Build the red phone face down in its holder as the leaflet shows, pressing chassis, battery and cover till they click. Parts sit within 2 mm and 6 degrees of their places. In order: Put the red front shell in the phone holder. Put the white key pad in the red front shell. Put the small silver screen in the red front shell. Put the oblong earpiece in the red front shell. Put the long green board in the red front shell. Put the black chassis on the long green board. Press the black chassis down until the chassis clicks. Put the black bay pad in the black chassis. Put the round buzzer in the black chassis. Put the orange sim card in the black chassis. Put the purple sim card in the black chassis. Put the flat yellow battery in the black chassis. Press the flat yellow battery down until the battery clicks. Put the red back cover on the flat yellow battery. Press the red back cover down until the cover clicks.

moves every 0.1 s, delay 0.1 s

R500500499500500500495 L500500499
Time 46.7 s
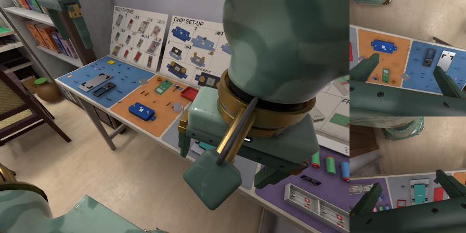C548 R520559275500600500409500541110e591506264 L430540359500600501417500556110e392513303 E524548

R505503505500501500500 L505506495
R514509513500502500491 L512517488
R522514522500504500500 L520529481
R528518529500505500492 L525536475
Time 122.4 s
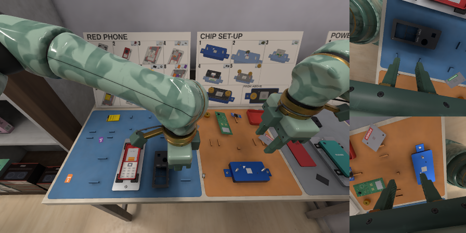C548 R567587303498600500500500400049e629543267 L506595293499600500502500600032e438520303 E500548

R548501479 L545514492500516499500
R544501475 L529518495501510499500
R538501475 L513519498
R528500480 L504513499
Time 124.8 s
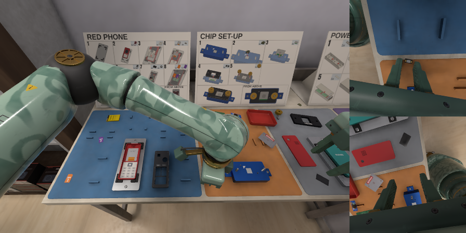C548 R596588289500600500500500400049e640538231 L526612289500600500524500597023e458536304 E500548

L500499499
hold
L500499499500499500489
hold
L500500500
hold
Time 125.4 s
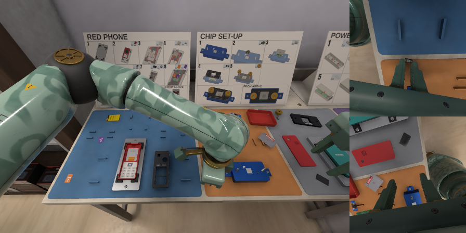C548 R596588289500600500500500400049e640538231 L526612289500600500523500597012e458535304 E500548

L500499500
L500493500
L500486500
L499485500
L499487500
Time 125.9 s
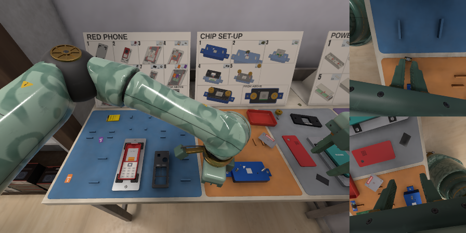C548 R596588289500600500500500400049e640538231 L526609289500600500523500597012e458533304 E500548

hold
L500497499
hold
hold
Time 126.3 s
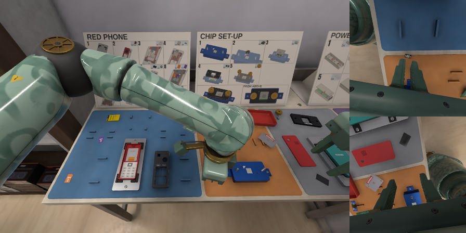C548 R596588289500600500500500400049e640538231 L526605289500600500523500597012e457531304 E500548

L500498499500500500519
L500496499
hold
hold
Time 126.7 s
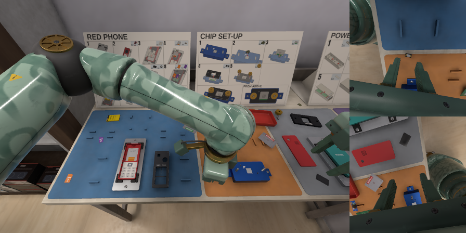C548 R596588289500600500500500400049e640538231 L526604289500600500523500597031e457530303 E500548

hold
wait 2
L500508499500500500492
L500516499
L500518499
